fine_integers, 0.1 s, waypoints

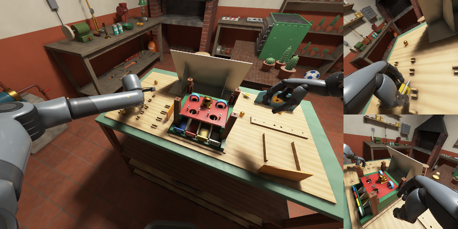R 487 -328 243, -7 42 -91, 99 17 0, 30, tips 17 24 123, 26 70 125, 6 70 124, -13 40 66. L 705 209 43, 0 0 -100, -96 -27 0, 33, tips 16 -22 124, 26 -71 125, 6 -72 125, -13 -40 66. Base. Head 3 46. Camera 131 4 546, 70 3 -72, 5 -100 0
48687,-32759,24276,-17957,-21258,-4005,2969,1662,2391,12347,2563,7020,12476,560,7001,12440,-1311,4022,6623,70526,20910,4300,24953,-19020,11,3330,1628,-2174,12356,2574,-7128,12480,560,-7179,12461,-1311,-4030,6649,0,0,0,496,8002

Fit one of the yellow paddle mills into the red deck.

48647,-32764,24298,-18111,-21239,-3908,2984,1680,2419,12340,2543,6956,12434,560,6938,12430,-1338,4051,6537,70442,20899,3483,24968,-19005,17,3314,1681,-2313,12357,2559,-7069,12476,560,-7031,12459,-1335,-4063,6629,0,0,7,480,7998
